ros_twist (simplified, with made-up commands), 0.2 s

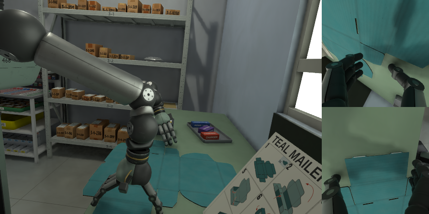R 630 -244 819, -13 0 -99, -99 1 13, 126, tips 0 -90 136, 23 88 138, 0 89 138, -23 88 138. L 725 192 838, 44 -40 -80, -4 89 -46, 60, tips 0 40 145, 23 -37 147, 0 -37 147, -23 -37 147. Base. Camera 737 -710 1218, -8 97 -23, 99 9 7

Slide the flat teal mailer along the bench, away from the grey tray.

right_twist: {linear: {x: -0.062, y: -0.001, z: -0.041}, angular: {x: 0.00, y: 0.00, z: 0.00}}
right_gripper: {position: 0.126}
right_thumb: {thumb_x: 0.000, thumb_y: 0.000, thumb_z: 0.000}
right_index: {index_x: 0.000, index_y: 0.000, index_z: 0.000}
right_middle: {middle_x: 0.000, middle_y: 0.000, middle_z: 0.000}
right_ring: {ring_x: 0.000, ring_y: 0.000, ring_z: 0.000}
left_twist: {linear: {x: -0.063, y: 0.001, z: -0.040}, angular: {x: 0.00, y: 0.00, z: 0.00}}
left_gripper: {position: 0.060}
left_thumb: {thumb_x: 0.000, thumb_y: 0.000, thumb_z: 0.000}
left_index: {index_x: 0.000, index_y: 0.000, index_z: 0.000}
left_middle: {middle_x: 0.000, middle_y: 0.000, middle_z: 0.000}
left_ring: {ring_x: 0.000, ring_y: 0.000, ring_z: 0.000}
cmd_vel: {linear: {x: 0.000, y: 0.000}, angular: {z: 0.00}}
